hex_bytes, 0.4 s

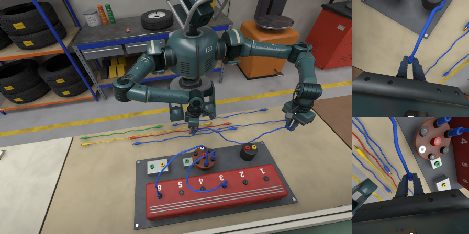R 39 676 473, -4 99 -10, -12 -11 -99, 14. L 495 641 446, 9 99 -8, -36 11 92, 14. Base. Camera 832, -6 76 64, 100 8 0

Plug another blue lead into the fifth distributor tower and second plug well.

7BE9EB769805B0C92DFFCC906257CB7FCB336CAFFF800800800
